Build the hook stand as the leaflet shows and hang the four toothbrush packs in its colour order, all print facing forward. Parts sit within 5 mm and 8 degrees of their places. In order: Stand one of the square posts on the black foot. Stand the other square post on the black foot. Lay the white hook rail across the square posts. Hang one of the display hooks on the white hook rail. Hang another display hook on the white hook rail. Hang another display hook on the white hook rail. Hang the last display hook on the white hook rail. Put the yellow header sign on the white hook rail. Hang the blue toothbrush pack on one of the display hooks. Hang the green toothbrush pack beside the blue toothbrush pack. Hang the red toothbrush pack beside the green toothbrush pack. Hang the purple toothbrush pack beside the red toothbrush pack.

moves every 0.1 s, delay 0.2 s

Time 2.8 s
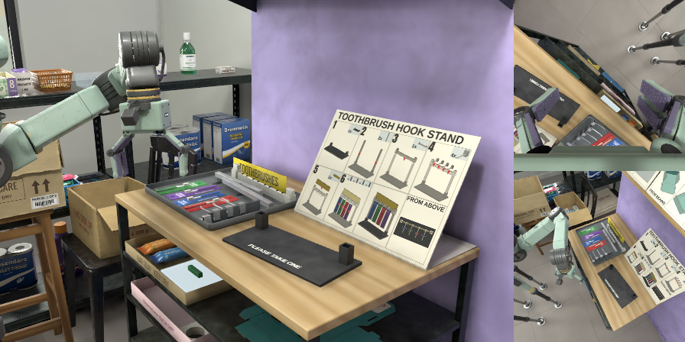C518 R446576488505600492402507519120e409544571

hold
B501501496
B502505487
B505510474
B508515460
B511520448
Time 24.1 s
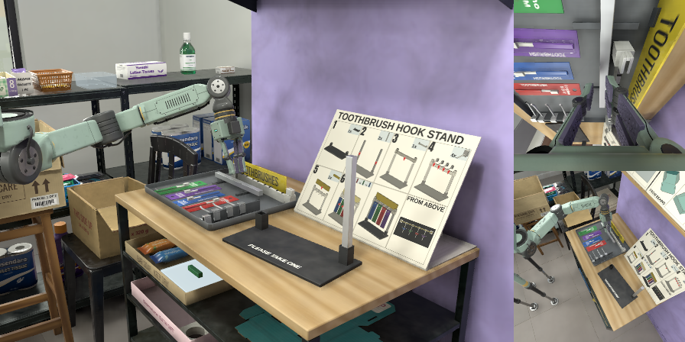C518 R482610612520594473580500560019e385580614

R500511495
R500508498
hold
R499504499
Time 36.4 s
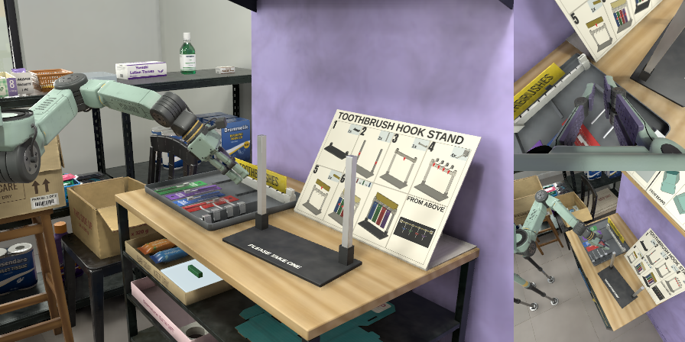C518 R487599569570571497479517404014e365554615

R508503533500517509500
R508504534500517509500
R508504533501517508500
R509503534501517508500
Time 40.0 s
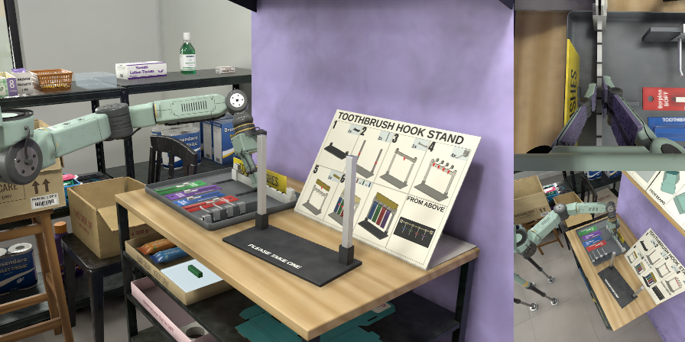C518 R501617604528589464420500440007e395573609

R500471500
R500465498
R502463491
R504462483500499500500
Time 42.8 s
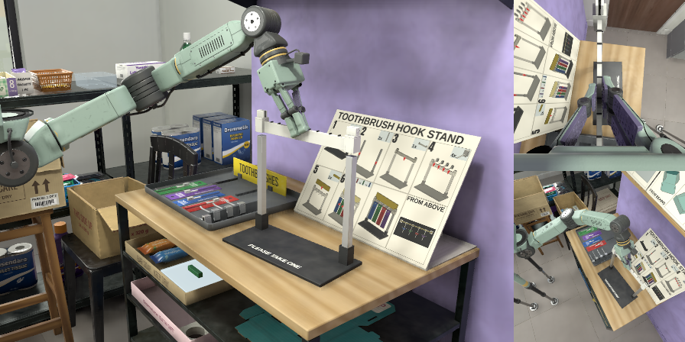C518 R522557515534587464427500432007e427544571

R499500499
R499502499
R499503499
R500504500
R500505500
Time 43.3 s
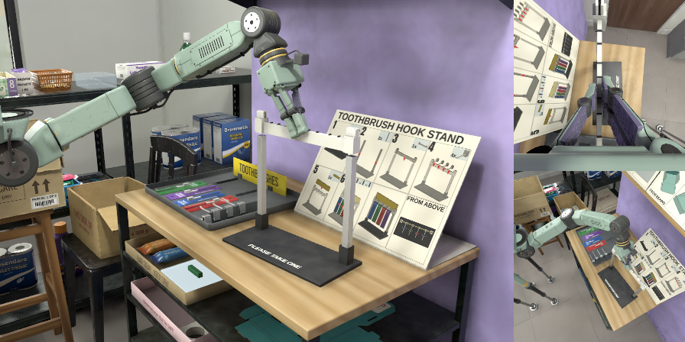C518 R521558515534587464427500432007e427545572

R500508500
R500510500
R500512500
R500512500
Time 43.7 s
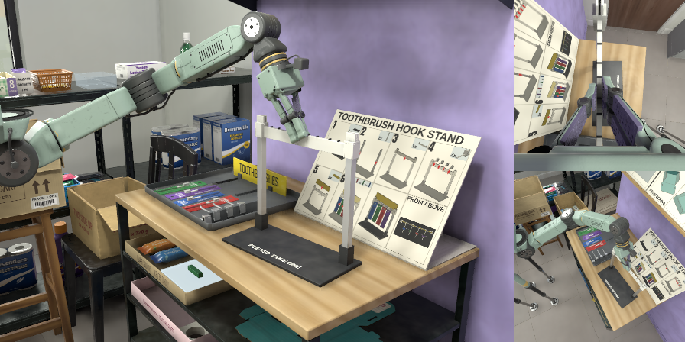C518 R521561515534587464427500432007e427546573

R499512500
R499510501
R500507500
hold
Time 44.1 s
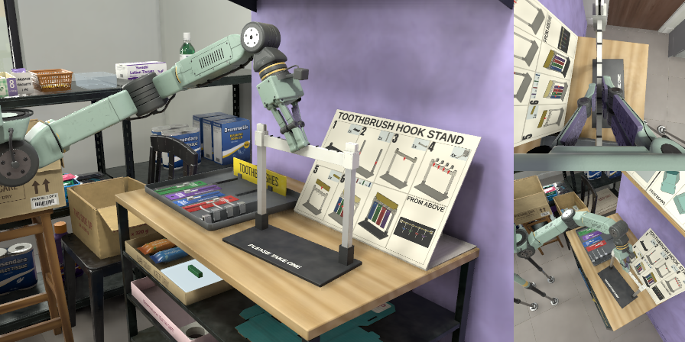C518 R521566515534587464427500431007e427549575

hold
R500500500500500500514
R500499500
R500498500
hold
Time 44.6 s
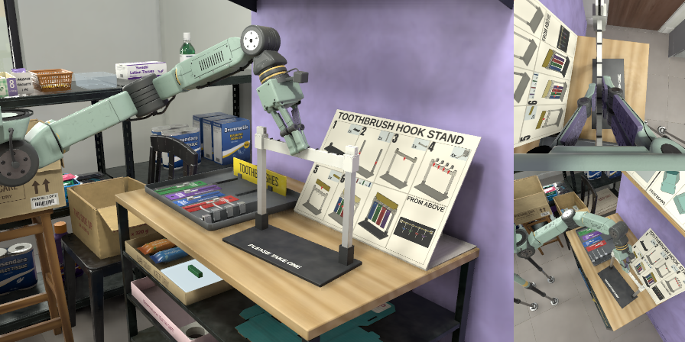C518 R521567515534587463427500432010e427549576

hold
hold
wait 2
R500491500
R500482500
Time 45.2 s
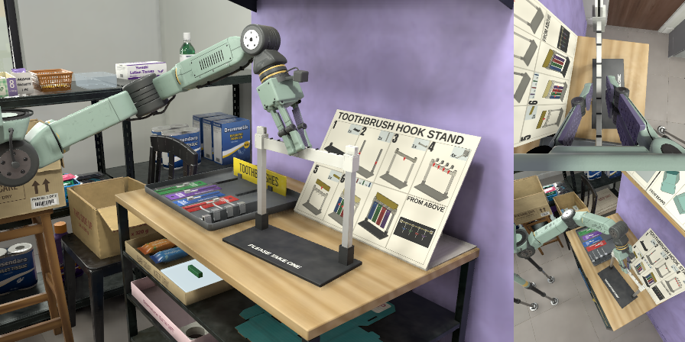C518 R521566515534587463427500432022e427549575

R497473501500498500500
R493470504501496501500
R483474510501491502500
R474481516501485503500e485492516
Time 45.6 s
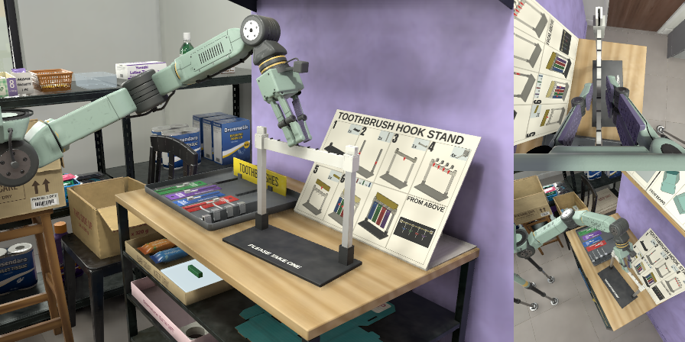C518 R520558515535587464428500430022e426544573

R469487520501482504500e482495521
R468490520501482506500e481491517
R469495519501482508500
R470499518500482509500
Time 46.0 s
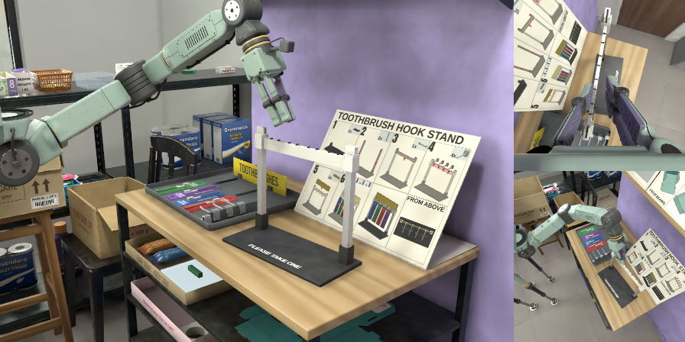C518 R510550522537589473445498417022e418540580

R472503518499482510500
R475507518499484510500
R477511517499484511500
R478515516498484512500
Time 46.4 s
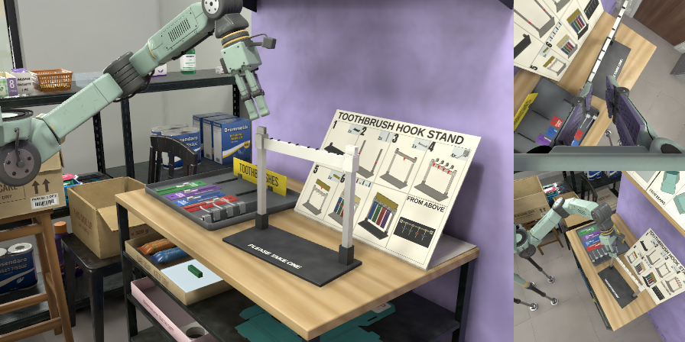C518 R497550530532593482469492405022e411536585

R480519515497484512500
R482524515497485512500
R485527515498486513500
R487529514498486514500
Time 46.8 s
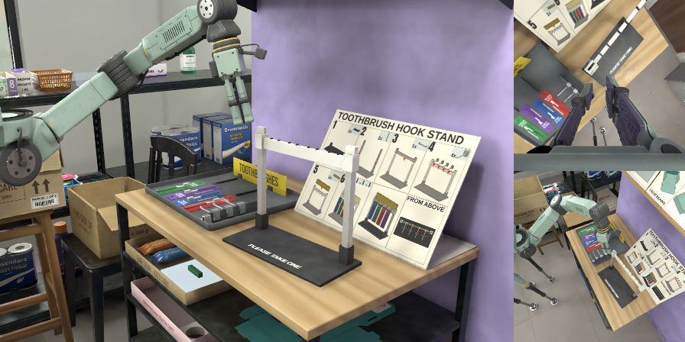C518 R489557537520597485493486401022e407537590

R489531513497486514500
R490532513497486514500
R491534513497487514500
R492536513497487514500
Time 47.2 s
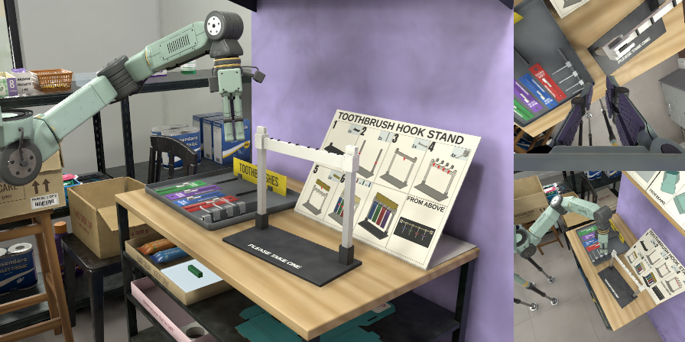C518 R483570542504599484517484403022e407541593

R492537512497487515500
R493536512497487515500
R493537511497488515500
R493536511498489515500
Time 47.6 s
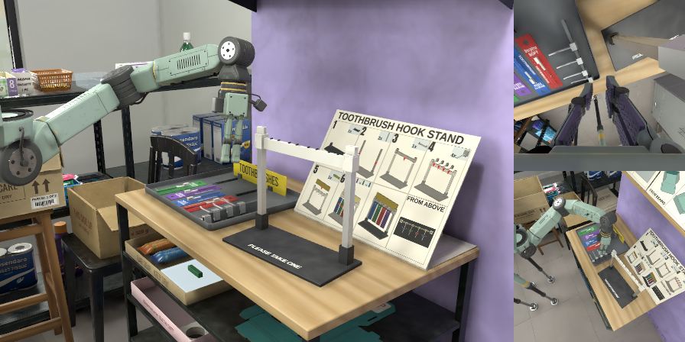C518 R480585548487597479538486409022e408549596

R493537510498489515500
R495536510498490514500e506512500
R497530506498493509500e503506500
R499521503499497504500
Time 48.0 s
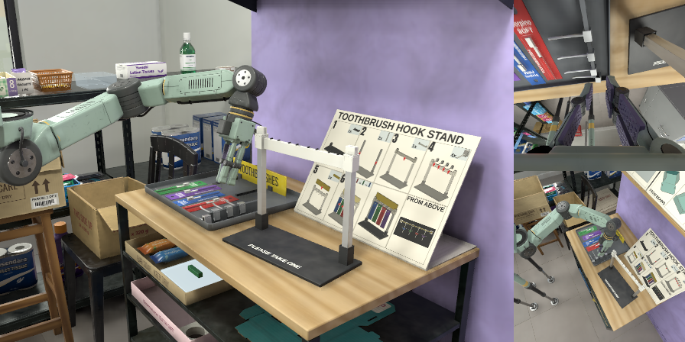C518 R477600552470591472555493417022e410556597

R499511501
hold
R500500500501500500500
hold
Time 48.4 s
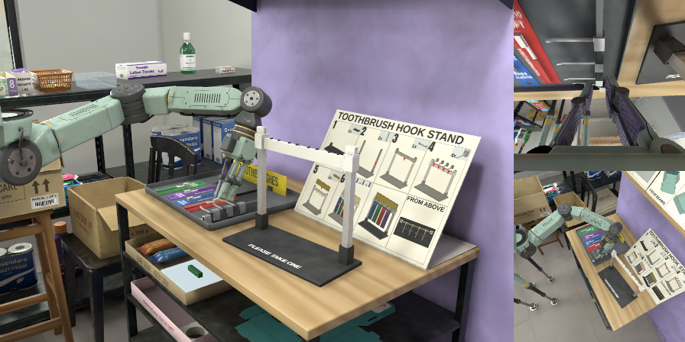C518 R477608554466589470559496420022e411558597

R500501499
R498504498
R496507497
R495511496
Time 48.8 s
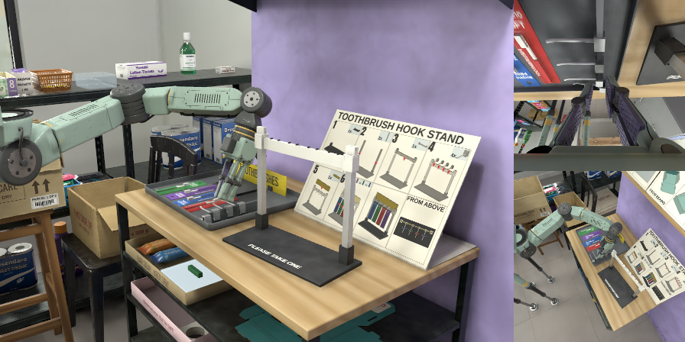C518 R477608553465589470559496420022e411558597

R495513496
R495513496
R496511496
R497509497
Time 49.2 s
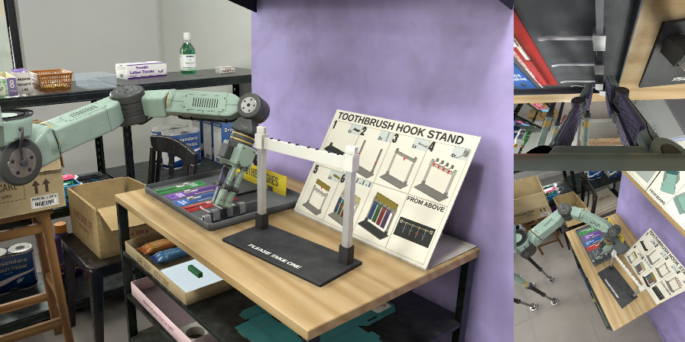C518 R474613552465589471559496420022e410560598

R497506498
R498504498
R499502499
hold
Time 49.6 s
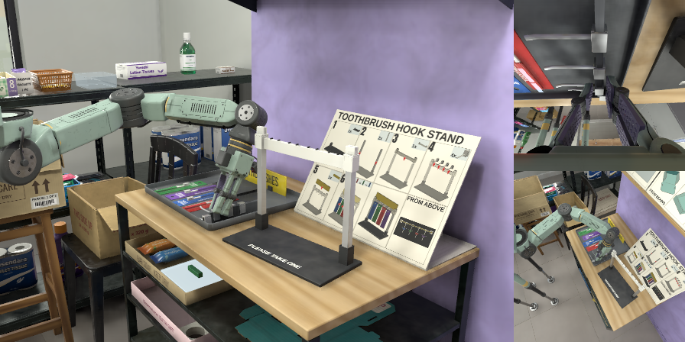C518 R473617550465589470559496420022e409561599

R500500500500499500478
hold
R500500500500500500500
hold
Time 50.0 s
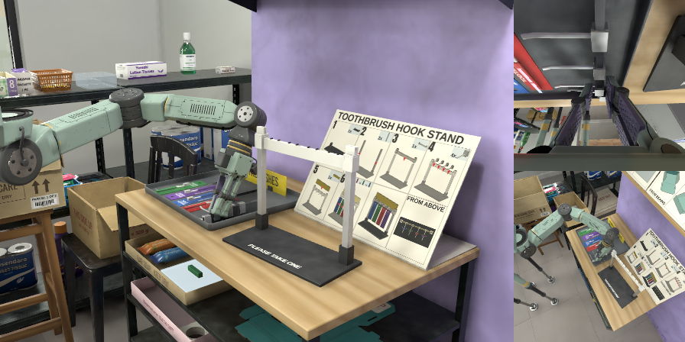C518 R473617550466589470560496420019e409561599

hold
hold
hold
hold
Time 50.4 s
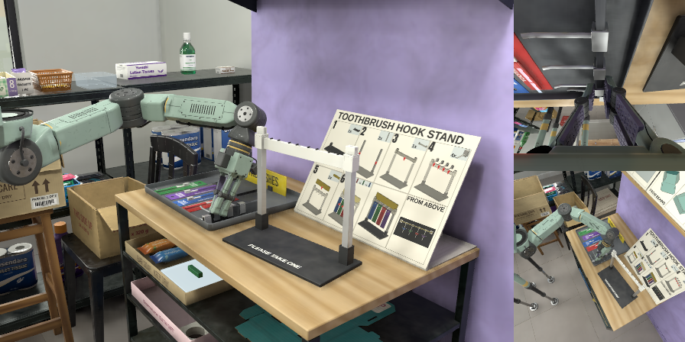C518 R473617550466589470560496420014e409561599

R500491500
R500482500
R501472498500499499500
R502467496500497498500
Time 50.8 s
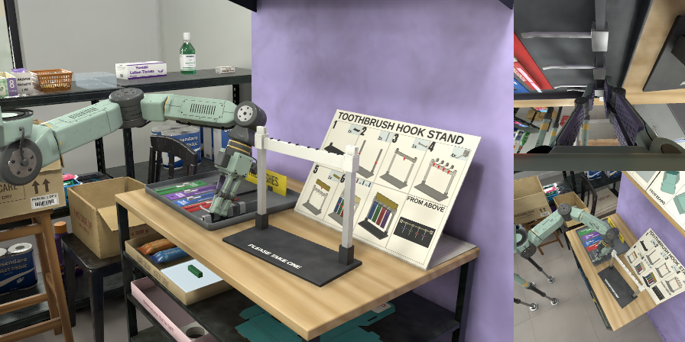C518 R473615550466589470560496420014e409560599

R505464490501492495500
R508465484501487492500
R510465480501485490500
R510465479501484490500
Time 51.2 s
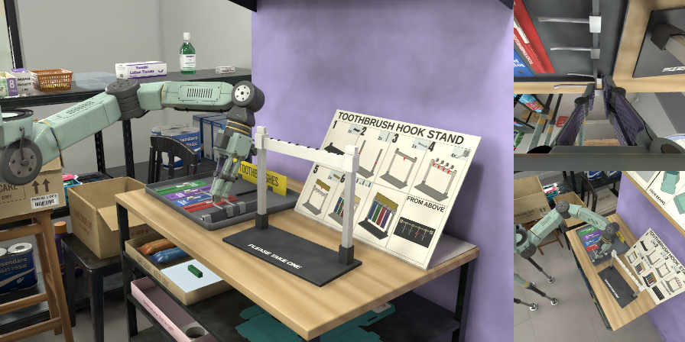C518 R474601547473591469566494425014e406551598

R512465478500484490500e492489500
R513466479498484491500e496497501
R515468479497483492500e499501501
R517467478497482492500e502498498
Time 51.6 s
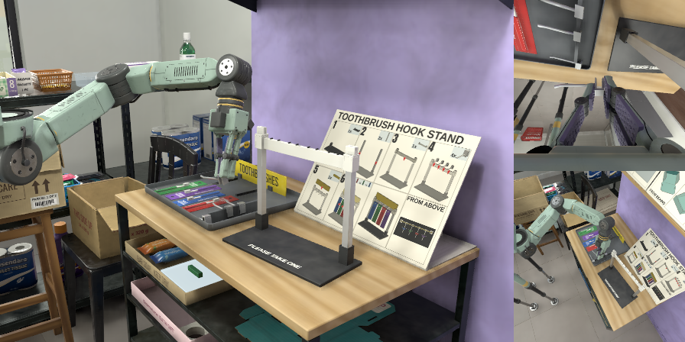C518 R479586538494594466579484442014e403545598

R518470478496483494500e507502496
R520471479495483495500e509499493
R523473479494482496500e512498490
R525475480494482497500e515500488
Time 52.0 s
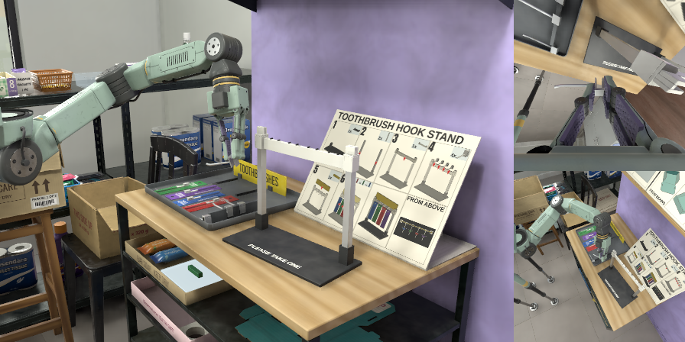C518 R486573529513592462590473465014e405545596

R527477480493482499500e516498486
R529479481493482500500e516494483
R530482482493482501500e519498481
R529484482493482502500e520500480
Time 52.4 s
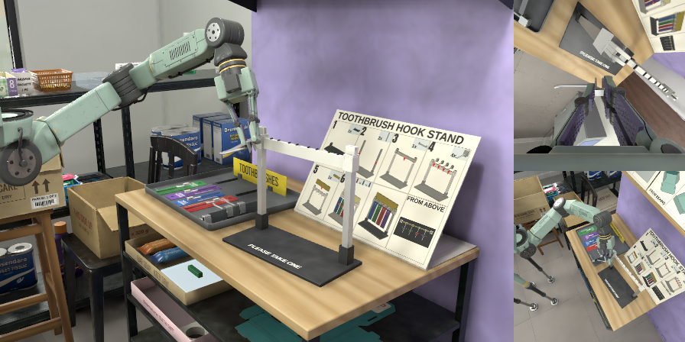C518 R497562521525588459595469492014e412543589

R530487483494482503500e519496477
R530489484494483504500
R530491485494483505500
R530493486495482505500
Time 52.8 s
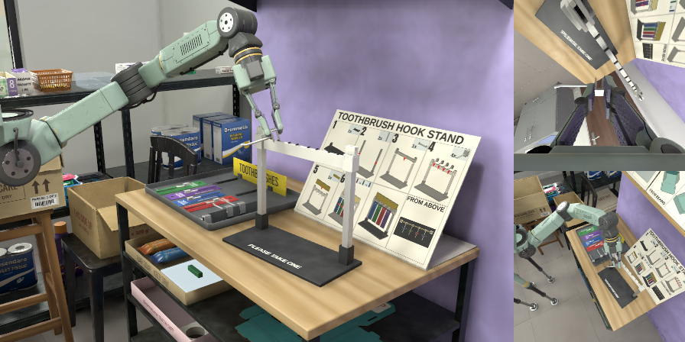C518 R509556513532585458595474519014e420542579

R530494485496482506500
R529495486497483507500
R529497487497483508500
R528499487498483508500
